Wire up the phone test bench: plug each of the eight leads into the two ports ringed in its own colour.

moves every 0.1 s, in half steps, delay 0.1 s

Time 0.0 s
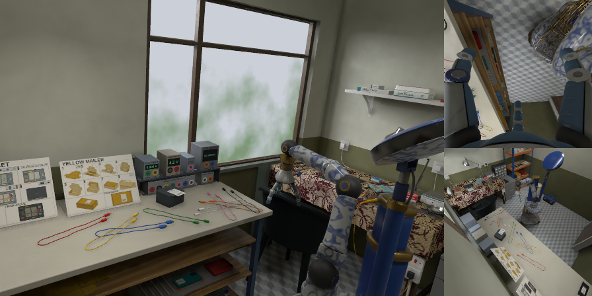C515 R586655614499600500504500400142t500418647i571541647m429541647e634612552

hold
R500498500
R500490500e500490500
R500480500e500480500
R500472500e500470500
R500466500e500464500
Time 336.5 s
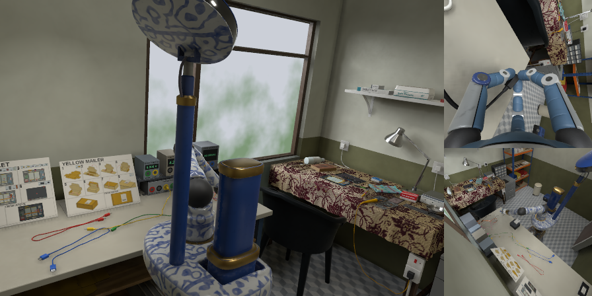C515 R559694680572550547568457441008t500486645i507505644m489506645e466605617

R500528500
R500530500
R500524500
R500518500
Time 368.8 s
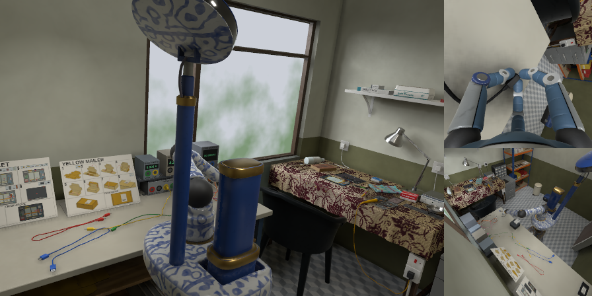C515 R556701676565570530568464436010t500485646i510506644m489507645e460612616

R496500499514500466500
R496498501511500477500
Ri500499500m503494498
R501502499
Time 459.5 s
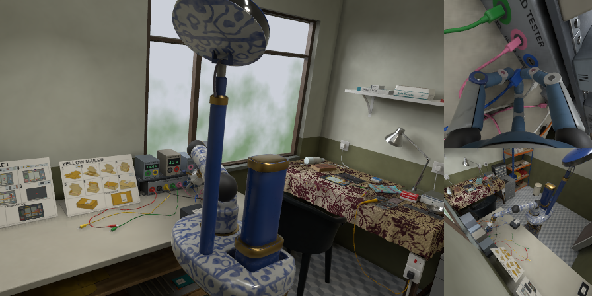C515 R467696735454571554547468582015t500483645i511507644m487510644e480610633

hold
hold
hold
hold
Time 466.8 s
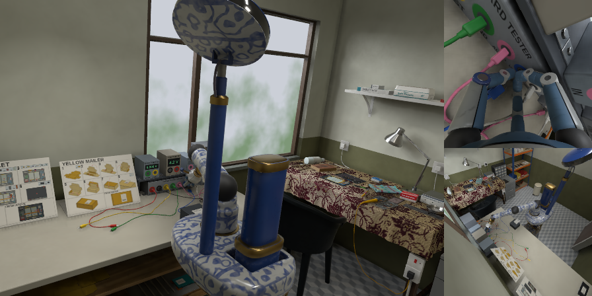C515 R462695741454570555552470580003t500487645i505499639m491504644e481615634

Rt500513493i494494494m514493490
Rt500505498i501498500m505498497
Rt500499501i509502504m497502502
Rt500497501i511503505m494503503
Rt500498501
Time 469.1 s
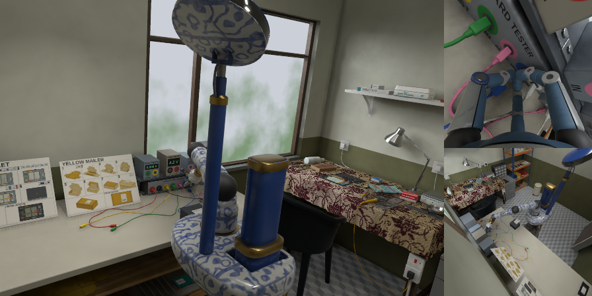C515 R463694738454570556552470580008t500485643i511500640m492503641e480611633

R518488462501512496500t500492501i509508502m489507502
R517488460503514494500i501505501
R517488460503516494500t500501500i499503500m500501500
R513490465503516494500i498502500
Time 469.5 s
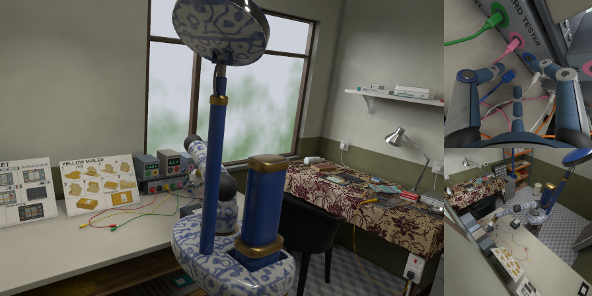C515 R468692730461569560557467575052t500466646i532513646m471516646e475601628

R508492475501512496500i498501500
R504496484500506497500
hold
Rt500501500i499500500
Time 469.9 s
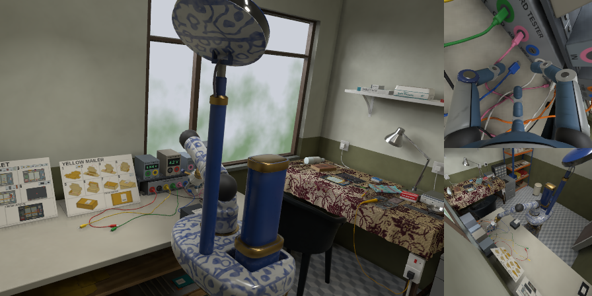C515 R470691725468570564563464569050t500467647i530515646m471516646e471596624

R500498500
hold
Ri499501500m501500500
Ri500501500
R499504504t500505500i495498500m505497500
R497510514501502499500i491495500m504498500
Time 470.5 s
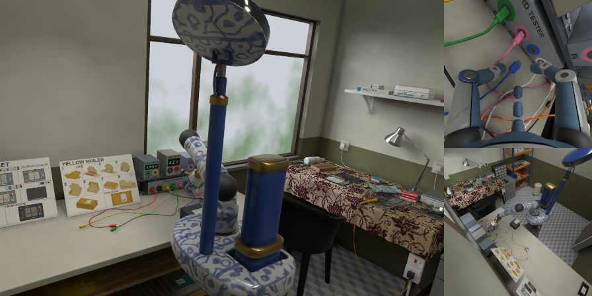C515 R470691725468570564563464569049t500468647i528516646m472516646e471595624

R496514521t500505500i495497500m504498500
R496514521t500505500i496498500m504498500
R496514521t500504500i498499500m504498500
R496518521t500501500m501499500e501532513
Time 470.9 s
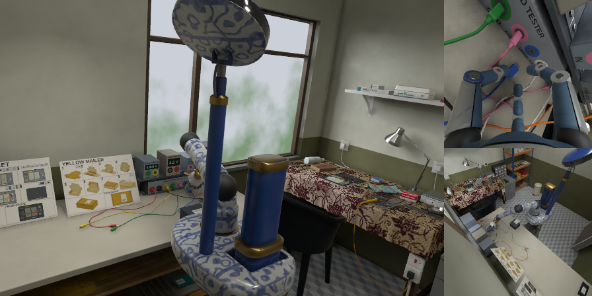C515 R469693729469570565563464569035t500475647i522512646m477513646e472599626

R494516520501500501500t500505498i493496498m506496498e500528508
R496516513t500501500i499500500m502499500
R497516508t500504499i496498499m505497499
R499516504t500498501i502501501m499501501
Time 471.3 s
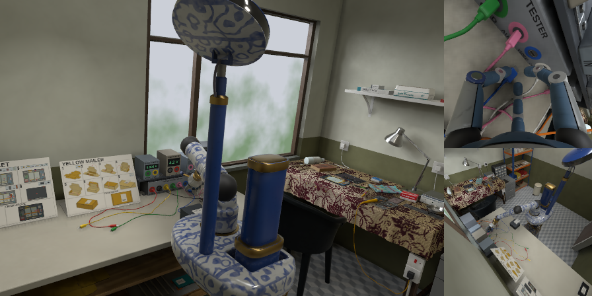C515 R468697732469569565563464569027t500478646i518510646m481511646e473605628

R499514504i502501501
R500516503t500498501
R500512500m498501501
Rm497500501
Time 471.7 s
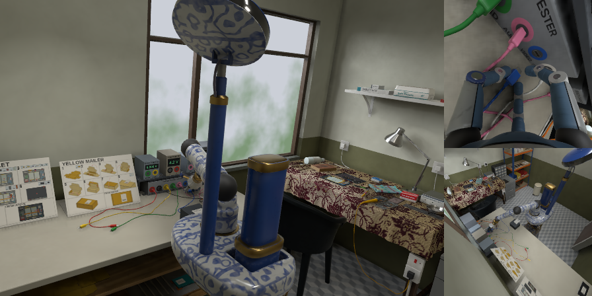C515 R468700733469569565563464569028t500478646i520511646m482512646e473608629

hold
Rt500497501
hold
Rm497499500
Rm498498500
Rt500503501i496498500m504496500
R500502500m504497500
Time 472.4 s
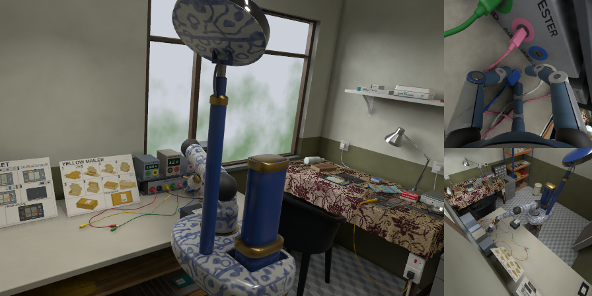C515 R468700733469569565563464569029t500479646i520511647m480512647e473608629

Rt500504501i496498500m504497500
R501500501t500499500i496497500m500499500
Rt500499500i496497500
Ri496497500
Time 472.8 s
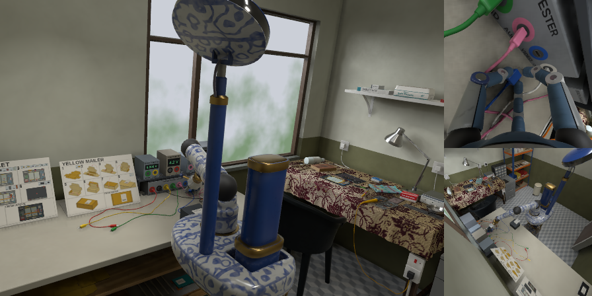C515 R468700733469569565563464569022t500481647i515508647m483511647e473608629

R503500494i495498500
R508500486i495498500
R511498477i495498500
R514498475i495497500
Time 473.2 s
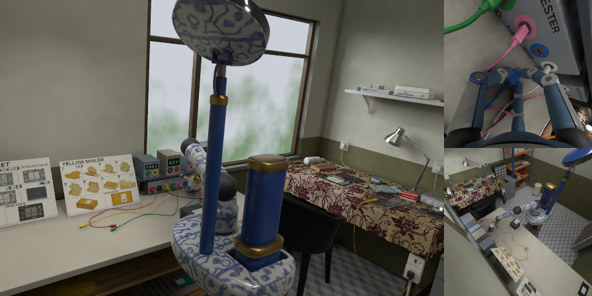C515 R469700731469569565563464569018t500481647i510506647m483511647e473607629

R514498475i495497500
R511498477i495497500
R508498483i495497500
Rt500502499i498499499m502498499
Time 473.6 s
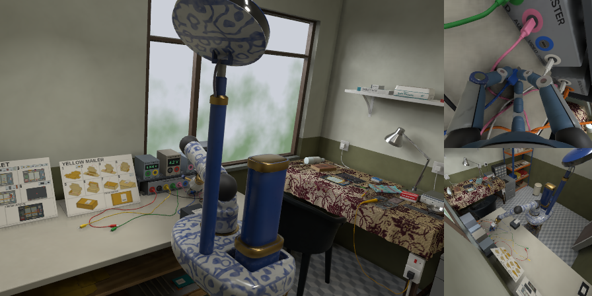C515 R471700726469569565563463568013t500480647i504503647m484511647e472604627

Rt500506498i495497496m506495497
Rt500509496i491495493m510493495
Rt500510496i490494493m511492494
hold
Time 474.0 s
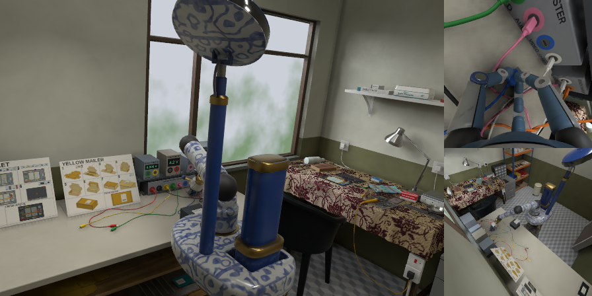C515 R472700726469569565563464569008t500482646i500500644m486510646e471603627

Rt500506497i498498497m507494496
Rt500499499i510506501m500498498
Rt500494500i520511502m494501500
Rt500493500i522512503m493502500
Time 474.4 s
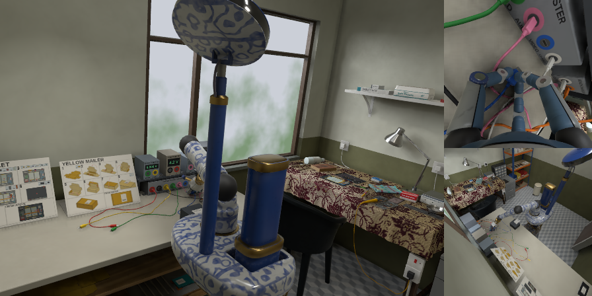C515 R472700726469569565563464569011t500481646i503502644m485511646e471603627

Rt500494500i515508502m492502501
Rt500495501i507504501m493502501
Rm493501502
hold
R501502499m494500501e517488506
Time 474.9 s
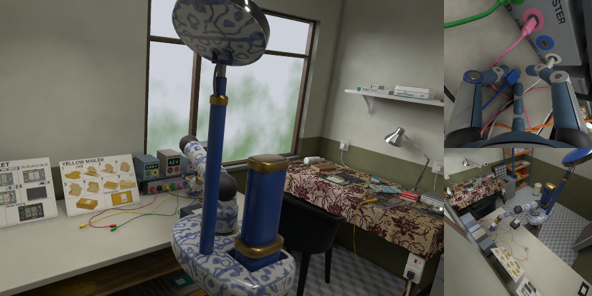C515 R472700726469569565563463569033t500474646i521512646m480513646e471603627

R501504499e545472514
Rt500499501e565466520
R503504497e571468520
R500504497497500500500t500499501m494499501e571476520
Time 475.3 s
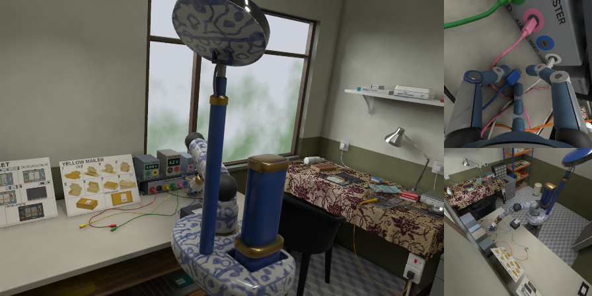C515 R472700726469569566563463568034t500475646i521512646m479514646e479598629

Re571482517
Rm495498501e569490515
Rm495498501e564494513
R500502497e557498511
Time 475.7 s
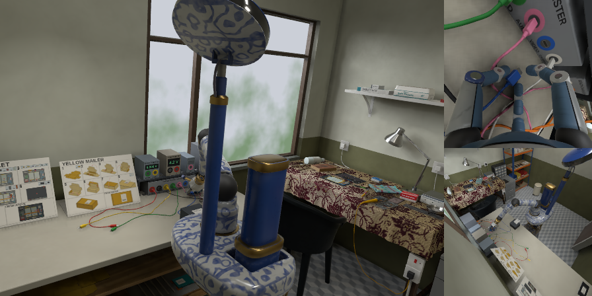C515 R472699726469569565563463568033t500476647i521512646m479514646e494594633

R500492497m495497501e541492504
R500480497497500500500t500497501e525484497
R499474496493500499500t500499500
R500472500487500496500t500501499m501500500
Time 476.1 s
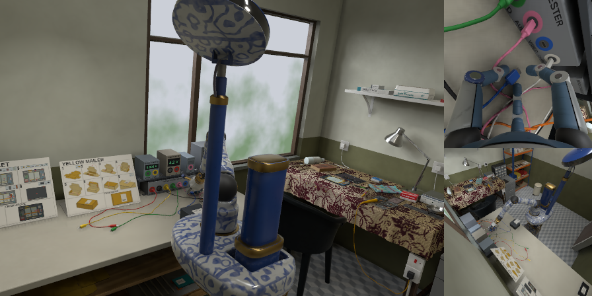C515 R472697726469570565563464569036t500474647i521512646m475511647e502592634

R497476503480500492500m504501499
R497484503475500489500
R499488504472500486500m503501499
R500490503469498486500
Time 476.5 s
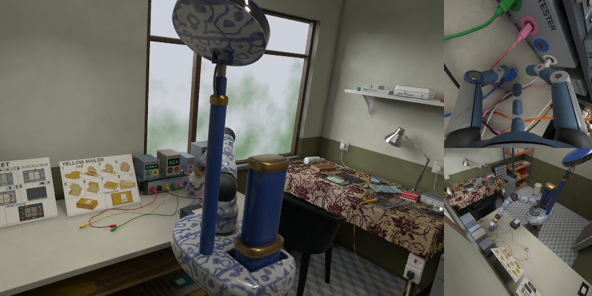C515 R472693725474578557561468572035t500475646i521512646m476512647e515592635

R497492500467498487500
R496494501469500486500
R496494501469500486500
R497494503469500486500
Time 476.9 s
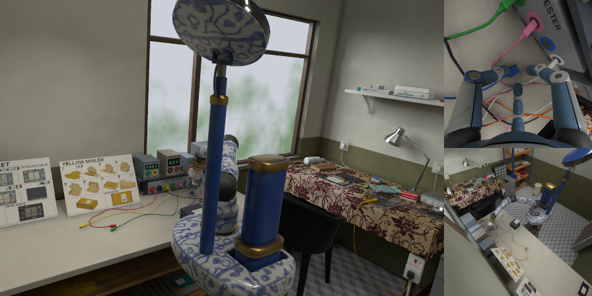C515 R472692726484592536558480579034t500475646i521512646m478512646e516602638

R499496501473500487500
R496496504480500489500
R499496501484500490500
R500498497490500493500
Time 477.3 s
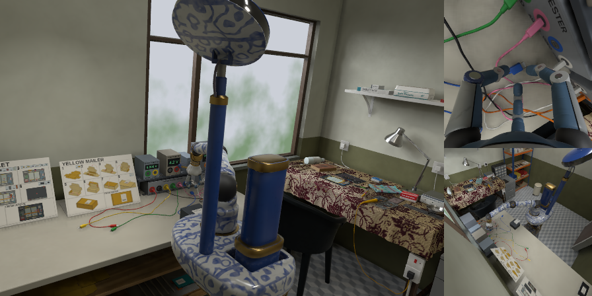C515 R472691726491598518557490582034t500475646i521512646m478513646e503616640

hold
hold
hold
R500500500
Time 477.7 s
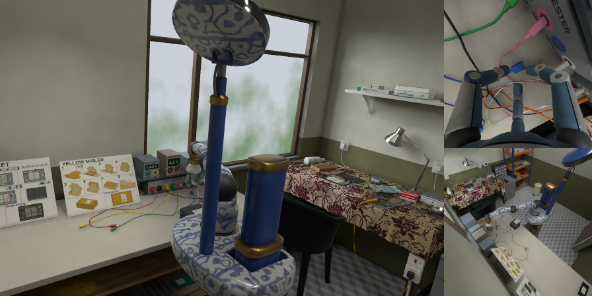C515 R472691725495599512557493582034t500475646i521512646m478513646e495625639

hold
hold
R501502499e492512500
R501504499e489518497
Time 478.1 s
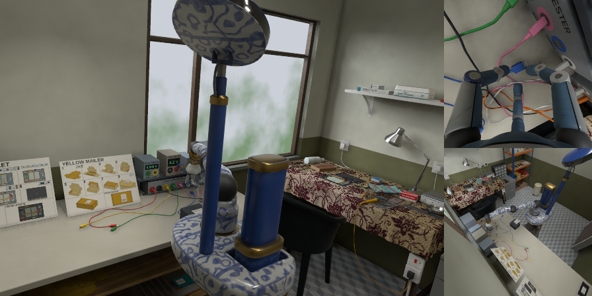C515 R472691725495599512557493582034t500475646i521512646m478513646e495624639

R501504499
R501500499500500500500e500502500
hold
hold
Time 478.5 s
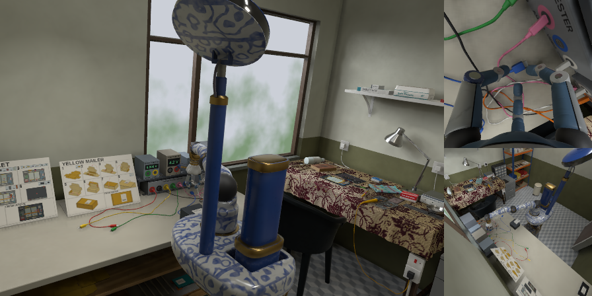C515 R472691725495599512557493582034t500475646i521512646m478513646e495626639

R500502500
hold
R500502500
hold
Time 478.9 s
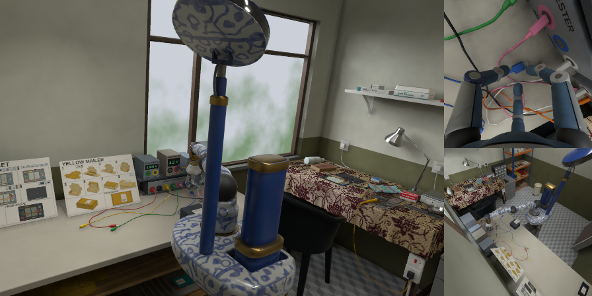C515 R472692725495599512557493582034t500475646i521512646m478513646e494627639

hold
hold
R499502499
hold
hold
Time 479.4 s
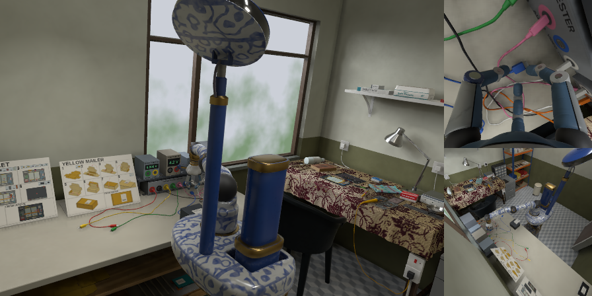C515 R472692725495599512557493582034t500475646i521512646m478513646e495626639

hold
R500500500
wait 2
R501502499
R500504500e493510499
R501502501
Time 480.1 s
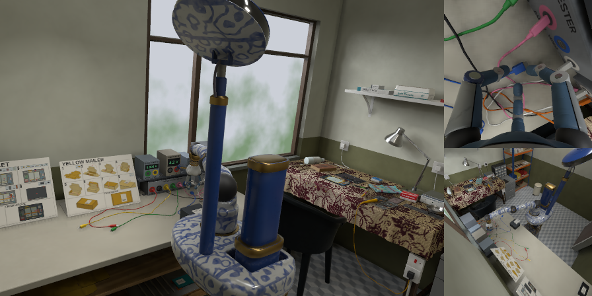C515 R472693725495599512557493582034t500475646i521512646m478513646e495625639

hold
hold
R501502499e496508499
R499504499e487516499
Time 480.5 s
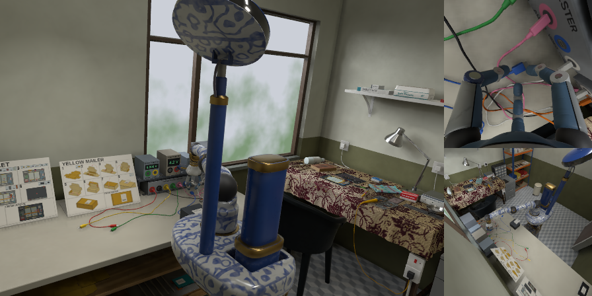C515 R472693725495599512557493582034t500475646i521512646m478513646e494627639

hold
hold
hold
Rt500502500i498499500m502499500e507494501
R500502500t500504500i496498500m504498500e511490500
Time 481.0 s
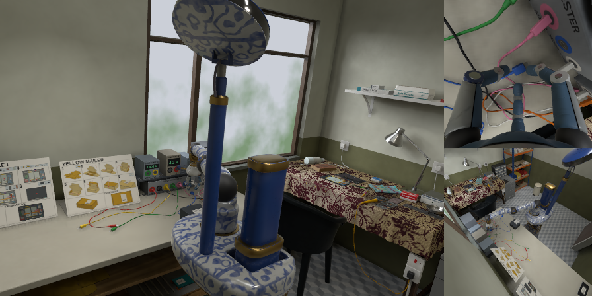C515 R472693725495599512557493582034t500475646i521512646m478513646e493629638

Rt500504500
Rt500502499i497499499m503498499
Rt500505498i493496497m507496497
R500498503t500501500i499499500m501499500e507488501
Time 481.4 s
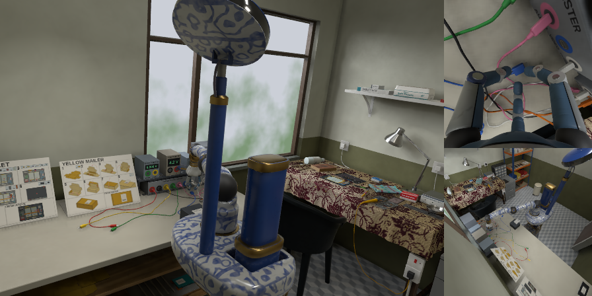C515 R472694725495599512557493582026t500479646i518510646m482511646e494628638

R500498506508500503500t500503500i496498499m503498499e551442511
R503498500514502506500t500503500i497498499m503498499
R503494492517500508500t500499501i501500501m499500501
R503496492520500508500i504502502m497502502
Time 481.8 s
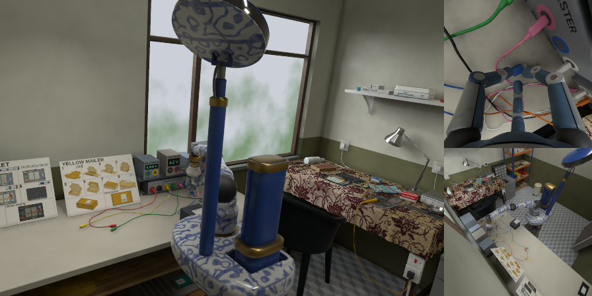C515 R472694726493598517557490581017t500483645i513508645m486508645e503617640

R503498494525500511500
R504500493530500516500e559434486
R504500493531500514500
R501500493531500514500
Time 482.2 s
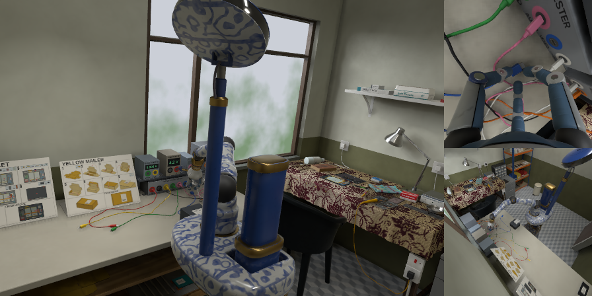C515 R473693725486593535559479578023t500480646i517510647m483510647e515602638

R500502494531500514500
R503504494533500513500
R501508490531500514500
R501500493531500514500e366476473
